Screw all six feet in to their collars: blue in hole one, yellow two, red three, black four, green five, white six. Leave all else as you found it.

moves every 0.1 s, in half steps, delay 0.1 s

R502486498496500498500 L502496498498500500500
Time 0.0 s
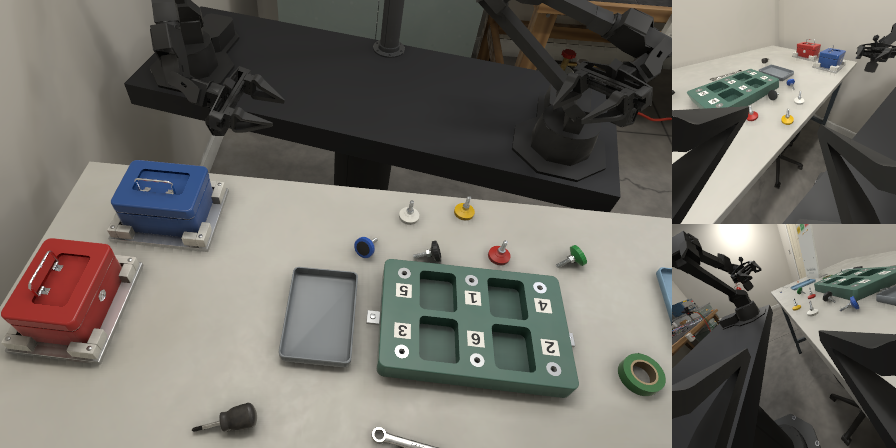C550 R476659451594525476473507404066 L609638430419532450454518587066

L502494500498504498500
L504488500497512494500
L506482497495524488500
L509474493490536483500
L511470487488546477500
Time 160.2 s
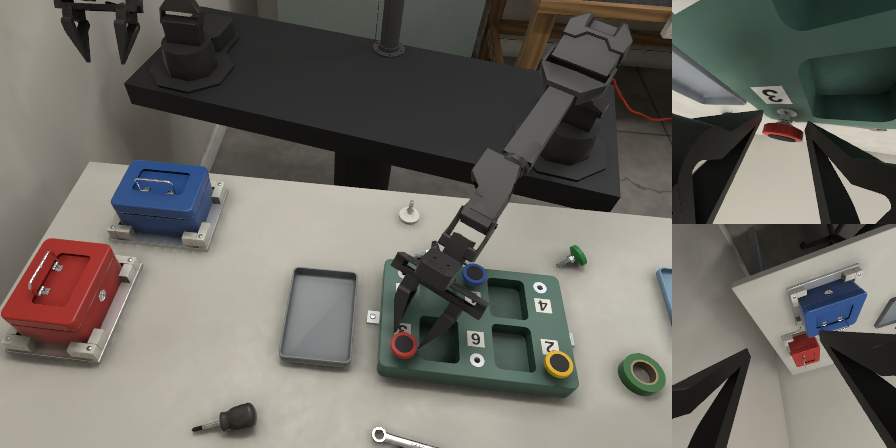C550 R397627449493580441599499487066 L532671334455567441582506443041

L420468439
L455462440
L499456446
L538444473493502507500
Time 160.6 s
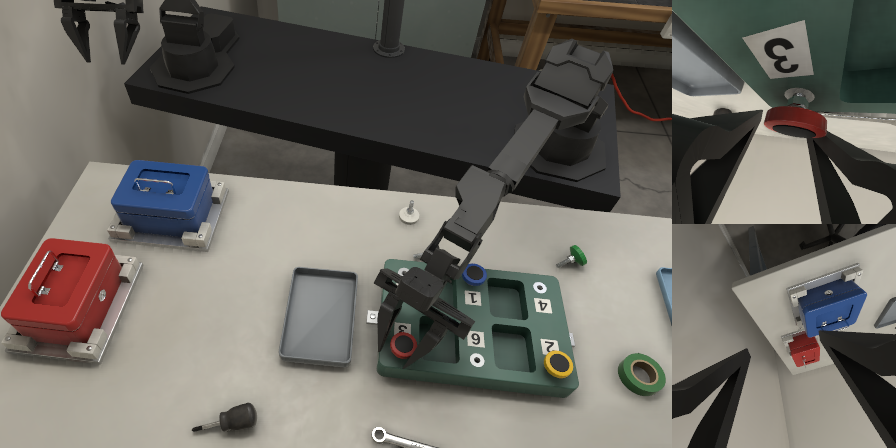C550 R397627449493580441599499487066 L525671325456568441582504444042

L564442502491498509500
L568442538491498509500
L567442556
L533444557
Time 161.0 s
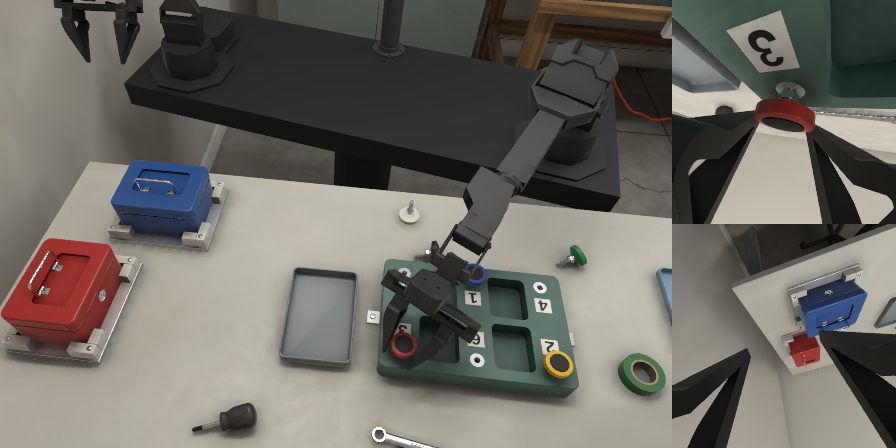C550 R397627449493580441599500487066 L528670327453567442581507442043

L492448551
L453460518492498503500
L427468486494502503500
L420468453494504503500
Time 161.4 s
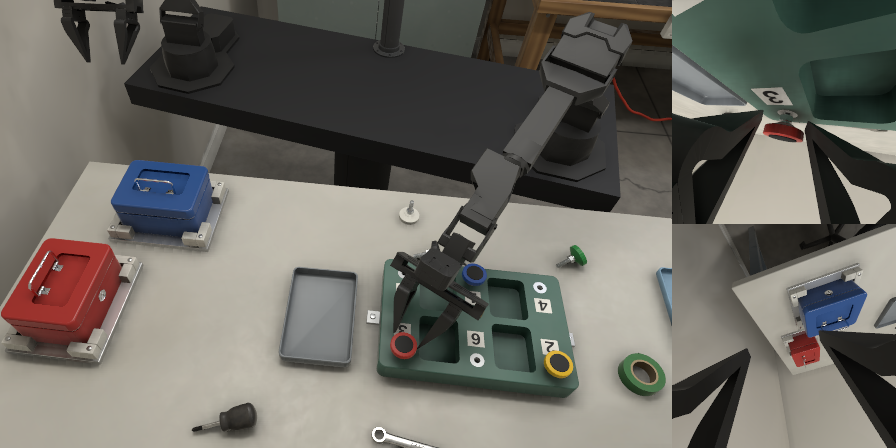C550 R397627449493580441599499487066 L531671334455567441582506444043

L418468439
L455464440
L501460448
L540448474493502507500
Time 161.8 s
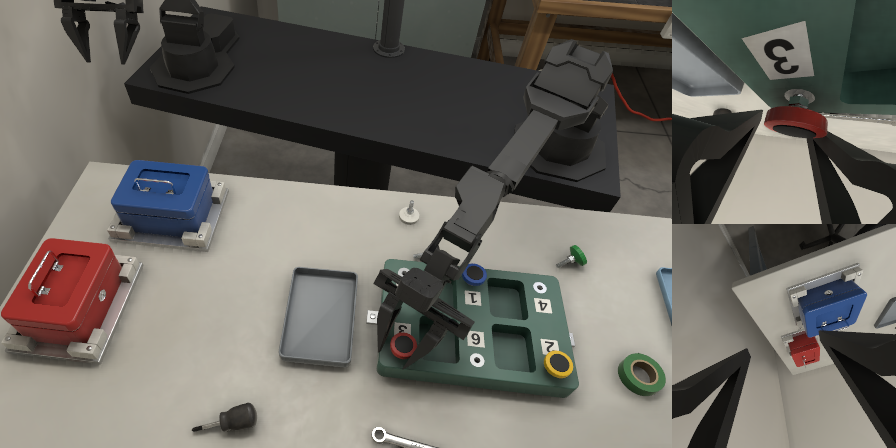C550 R397627449493580441599499487066 L525671326456568441583504444042

L566444502491498507500
L568442538491498509500
L567442554
L535442557
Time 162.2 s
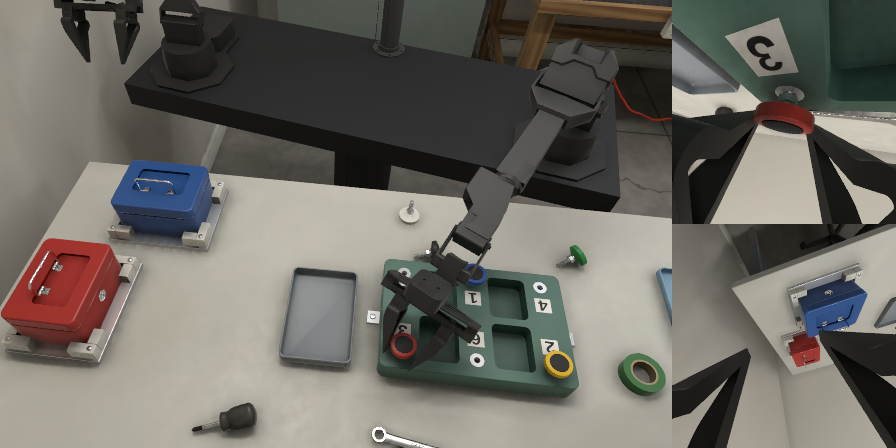C550 R397627449493580441599500487066 L528671327453567442581506441043

L492444549
L453458518492498503500
L427468486494502501500
L424468453
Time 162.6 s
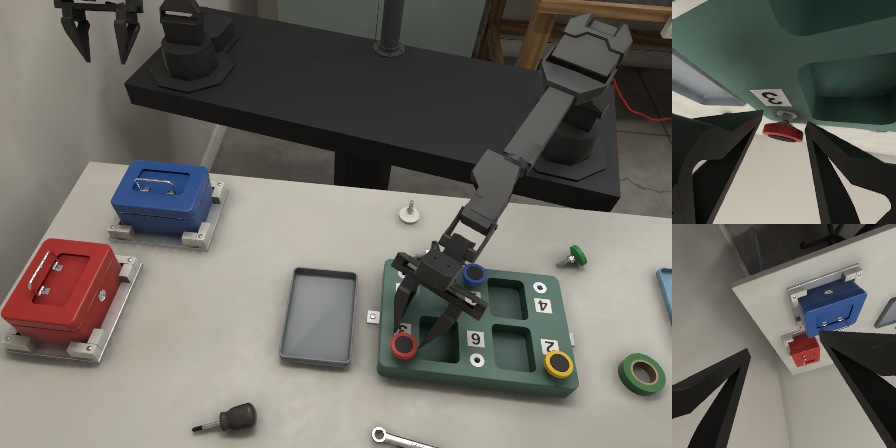C550 R397627449493580441599499487066 L531671334455567441582506444043

L420466439
L455462444
L502456452
L540444478493502509500
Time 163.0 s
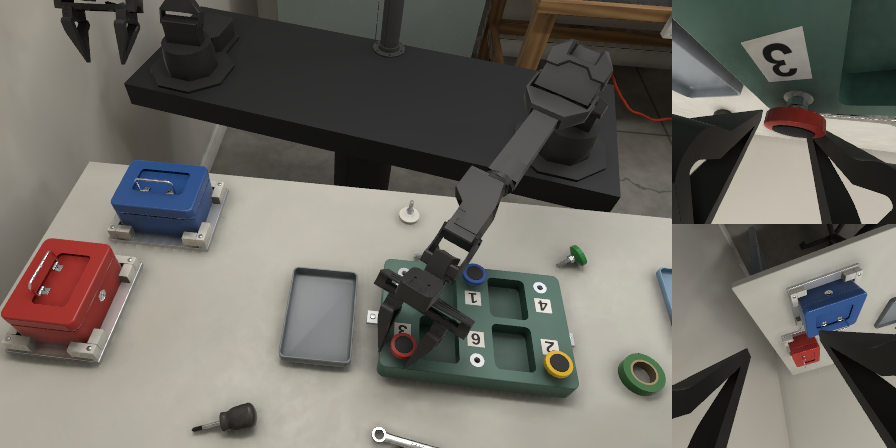C550 R397627449493580441599499487066 L525671325456568441582504443042

L565440506491498509500
L568436538
L567436550
L533438553488498505500
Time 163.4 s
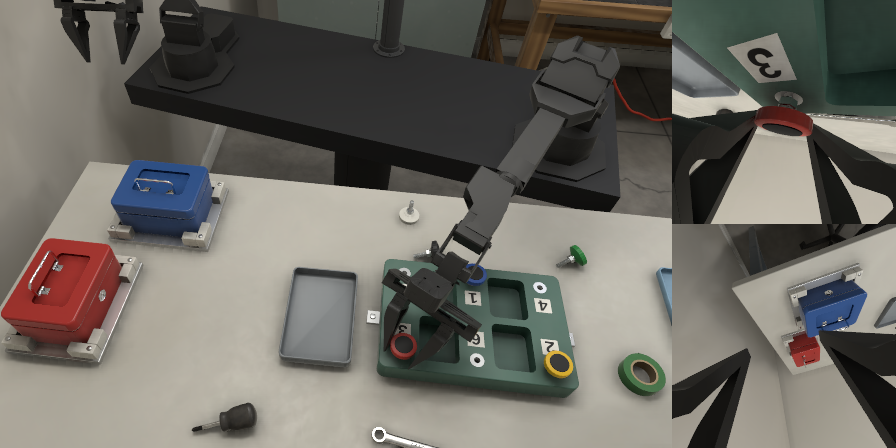C550 R397627449493580441599500487066 L528671328453567442581506441043

L490442545
L451454516492498505500
L427466490494502503500
L438468475
